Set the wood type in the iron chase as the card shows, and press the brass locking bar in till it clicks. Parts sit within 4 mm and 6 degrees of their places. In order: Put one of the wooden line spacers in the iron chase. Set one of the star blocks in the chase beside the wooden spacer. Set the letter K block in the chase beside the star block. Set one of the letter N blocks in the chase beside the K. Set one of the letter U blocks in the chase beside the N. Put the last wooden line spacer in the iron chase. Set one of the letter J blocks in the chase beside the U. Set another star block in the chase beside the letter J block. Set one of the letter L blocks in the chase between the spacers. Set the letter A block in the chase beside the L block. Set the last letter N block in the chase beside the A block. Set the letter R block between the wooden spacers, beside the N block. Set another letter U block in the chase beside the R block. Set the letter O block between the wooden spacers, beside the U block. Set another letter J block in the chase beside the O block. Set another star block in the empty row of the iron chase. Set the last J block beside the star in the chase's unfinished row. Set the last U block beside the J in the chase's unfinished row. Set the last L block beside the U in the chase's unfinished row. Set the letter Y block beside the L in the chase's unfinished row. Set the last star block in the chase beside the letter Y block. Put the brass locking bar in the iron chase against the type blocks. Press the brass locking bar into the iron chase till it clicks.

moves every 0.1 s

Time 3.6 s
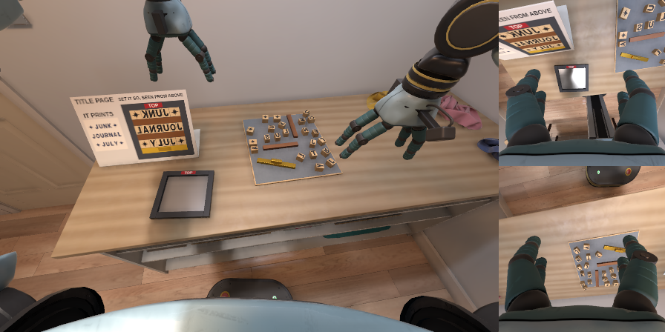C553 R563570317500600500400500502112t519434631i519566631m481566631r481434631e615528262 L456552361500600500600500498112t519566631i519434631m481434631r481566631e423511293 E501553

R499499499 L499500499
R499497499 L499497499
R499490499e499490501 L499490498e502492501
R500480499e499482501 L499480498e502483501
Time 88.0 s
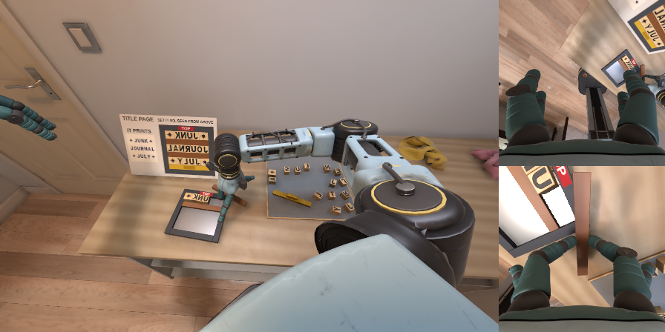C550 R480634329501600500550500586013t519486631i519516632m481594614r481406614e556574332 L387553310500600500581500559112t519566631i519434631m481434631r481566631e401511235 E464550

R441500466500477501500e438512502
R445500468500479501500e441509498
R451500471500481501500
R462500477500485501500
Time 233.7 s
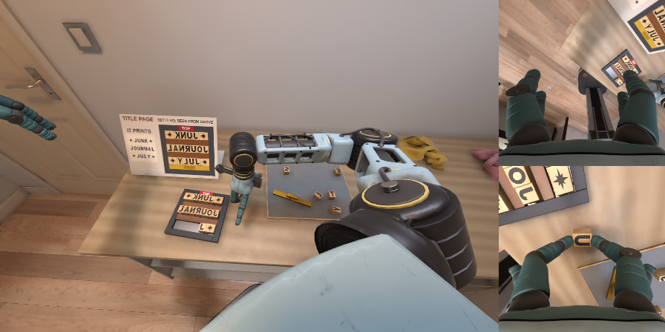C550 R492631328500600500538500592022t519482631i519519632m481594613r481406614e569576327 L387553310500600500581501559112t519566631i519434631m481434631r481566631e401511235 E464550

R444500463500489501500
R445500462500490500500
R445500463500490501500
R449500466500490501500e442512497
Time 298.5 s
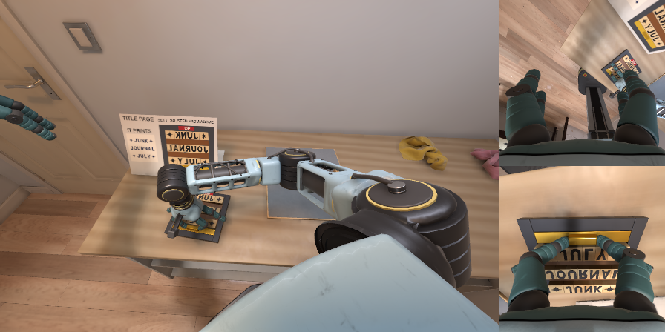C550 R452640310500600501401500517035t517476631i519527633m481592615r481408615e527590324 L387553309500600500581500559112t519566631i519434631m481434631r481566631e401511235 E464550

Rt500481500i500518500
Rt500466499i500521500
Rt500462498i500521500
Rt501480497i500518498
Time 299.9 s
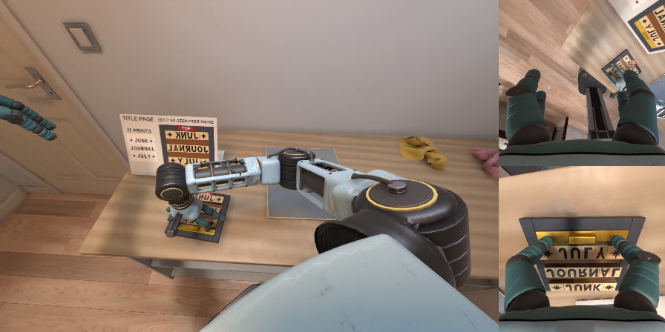C550 R452639310500600501401500516081t518452631i519549631m481592615r481408615e527589324 L387553310500600500581500559112t519566631i519434631m481434631r481566631e401511235 E464550

R502465505
R503455511e498477514
R505450521e500467519
R506450530e503459522
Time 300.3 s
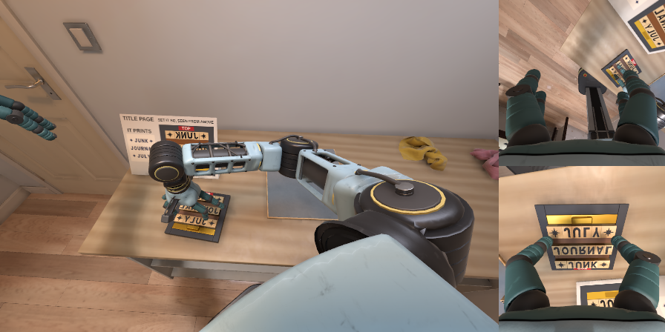C550 R453623315500600501401499516081t518452631i519549631m481592615r481408615e527583328 L387553310500600500581500559112t519566631i519434631m481434631r481566631e401511235 E464550

R507452535500500499500e506456521
R507455535e506459517
R506462530e505467512
R505470523e504475508
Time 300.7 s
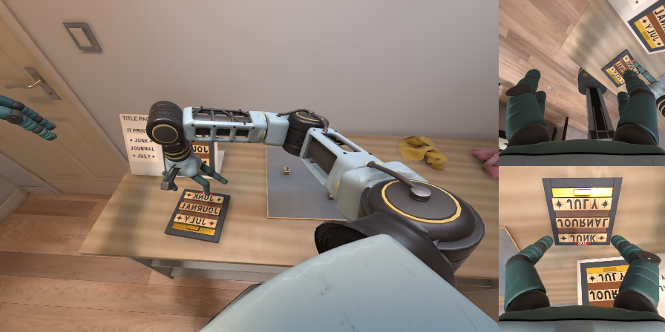C550 R455608327500600501401500516081t518452631i519549631m481592615r481408615e529569334 L387553309500600500581500559112t519566631i519434631m481434631r481566631e401511235 E464550

R503482514e501485504
Re500492502
R501497501
hold
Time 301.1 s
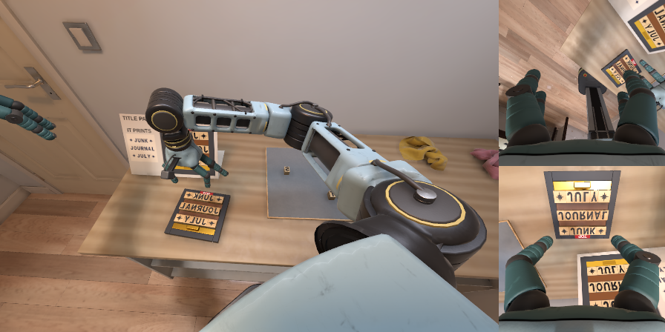C550 R455605330500600501401500516081t518452631i519549631m481592615r481408615e530565336 L387553309500600500581500559112t519566631i519434631m481434631r481566631e401511235 E464550

hold
hold
hold
hold
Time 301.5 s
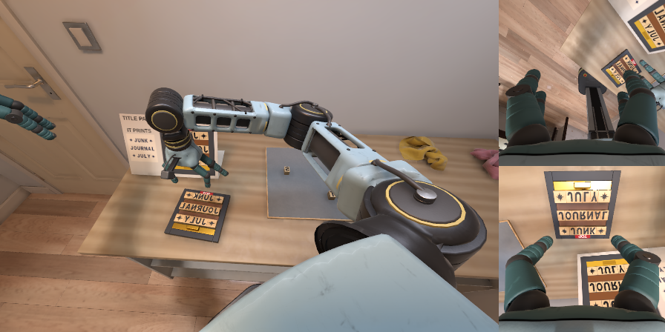C550 R455605329500600501401500516081t518452631i519549631m481592615r481408615e530565336 L387553309500600500581500559112t519566631i519434631m481434631r481566631e401511235 E464550

hold
hold
hold
hold
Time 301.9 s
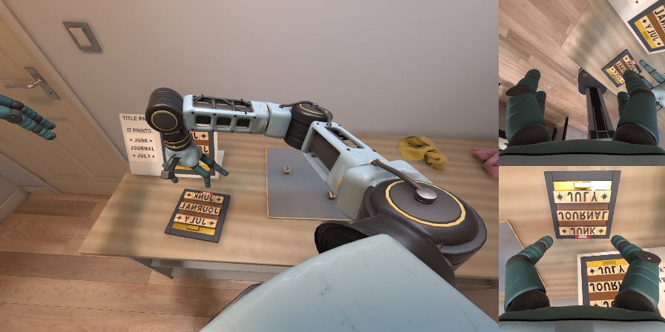C550 R455605329500600501401500516081t518452631i519549631m481592615r481408615e530565336 L387553309500600500581500559112t519566631i519434631m481434631r481566631e401511235 E464550

done
